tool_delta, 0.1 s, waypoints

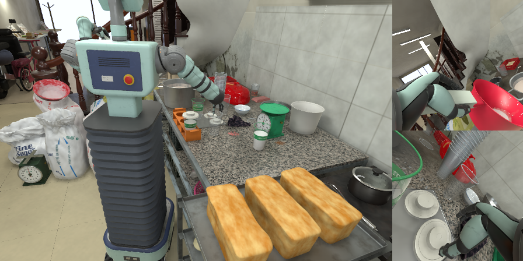R 172 640 1509, 0 100 0, 68 0 73, 67, tips 13 0 104, 18 79 105, 4 79 105. L -590 188 1620, 31 86 41, -2 44 -90, 26, tips 13 -18 105, 17 -57 105, 3 -57 104. Base. Camera 731, 1 47 88, 100 -3 0

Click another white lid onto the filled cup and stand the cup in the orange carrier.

R500499499500501501501t500500500i500500500m500500500 L500500500501500499486t501481495i499512496m500506498 B500500500
